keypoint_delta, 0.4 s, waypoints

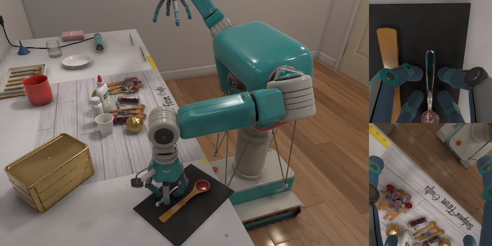R -49 329 1179, 0 100 0, 30 0 -95, 126, tips 0 -73 123, 72 0 123, 0 72 123, -72 0 123. L -47 580 497, 0 100 0, -100 0 -3, 29, tips 0 21 123, 21 0 123, 0 -21 123, -21 0 123. Camera 599, 0 58 81, 100 0 0

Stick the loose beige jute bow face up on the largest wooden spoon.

R500500500 L498469508494499500503500497t500499500i499500500m500500500r499500500
